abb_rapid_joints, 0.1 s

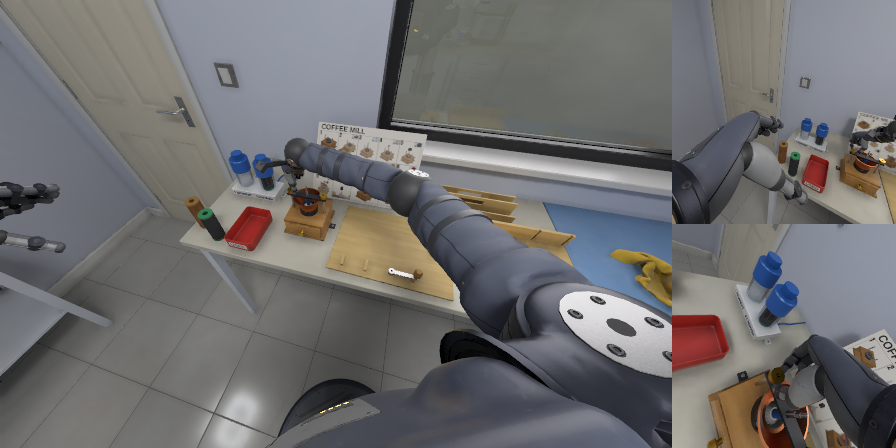R joints 72 18 -74 54 47 -59 40, 747 -142 157, 0 -1 -100, 100 0 0, 9, tips 15 30 124, 15 63 125, 6 45 63, -10 43 56, -22 42 51. L joints 21 55 9 115 79 -62 39, 541 296 402, 28 -70 -65, -95 -12 -28, 96, tips 15 12 123, 21 -106 124, 4 -106 125, -13 -107 122, -28 -104 102. Torso joints 783. Base. Head -24 49. Camera 121 -32 672, 60 -27 -75, -41 -91 0
T_ROB_R: MoveAbsJ [71.8,18.5,-73.7,54.3,46.7,-58.6,40.4], vmax, fine, tool0;
T_ROB_R: g_MoveTo 8.6;
T_ROB_R: Set_thumb [15.1,29.9,124.0];
T_ROB_R: Set_index [15.3,62.5,125.0];
T_ROB_R: Set_middle [6.1,44.6,63.0];
T_ROB_R: Set_ring [-9.7,42.6,55.9];
T_ROB_R: Set_little [-22.1,42.0,51.2];
T_ROB_L: MoveAbsJ [20.8,54.6,8.5,114.6,78.9,-61.8,38.8], vmax, fine, tool0;
T_ROB_L: g_MoveTo 96.0;
T_ROB_L: Set_thumb [15.0,12.0,123.1];
T_ROB_L: Set_index [21.1,-105.6,124.2];
T_ROB_L: Set_middle [4.0,-106.2,125.3];
T_ROB_L: Set_ring [-12.6,-106.9,121.5];
T_ROB_L: Set_little [-28.1,-104.4,102.2];
Set_torso [783.3];
Set_base [0.0,0.0,0.0];
Set_head [-23.9,48.9];

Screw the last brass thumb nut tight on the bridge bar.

T_ROB_R: MoveAbsJ [71.8,18.3,-73.6,54.1,46.8,-58.4,40.4], vmax, fine, tool0;
T_ROB_R: g_MoveTo 10.6;
T_ROB_R: Set_thumb [15.1,27.9,123.9];
T_ROB_R: Set_index [15.3,64.5,125.0];
T_ROB_R: Set_middle [6.0,44.7,63.1];
T_ROB_R: Set_ring [-9.9,42.1,56.4];
T_ROB_R: Set_little [-21.8,42.0,51.2];
T_ROB_L: MoveAbsJ [20.8,54.6,8.6,114.5,79.0,-61.8,38.7], vmax, fine, tool0;
